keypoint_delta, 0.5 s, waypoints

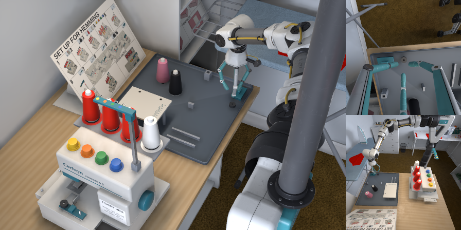R 224 1394 1459, 0 100 0, -89 0 -46, 34, tips 0 -24 200, 20 12 200, -21 12 200. Base. Camera 2243, 0 72 69, 100 0 0

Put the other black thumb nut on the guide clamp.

R504545498501499506498499493t500500500i500500500m500500500 B500500500
